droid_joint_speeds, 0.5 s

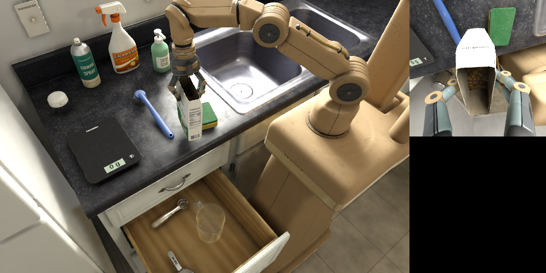R joints 51 55 45 -25 104 110, 330 -289 649, 4 16 -99, -97 25 0, 42, tips 0 -29 122, 10 28 123, -10 28 123. Torso joints 578. Camera 656 240 1224, -37 -51 -78, -82 58 1

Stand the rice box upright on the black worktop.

[0.04, 0.19, -0.04, 0.09, -0.20, 0.04, 0.74, 0.000, 0.000, 0.000, 0.000, 0.000, 0.000, 0.000, 0.000, 0.000, 0.000]
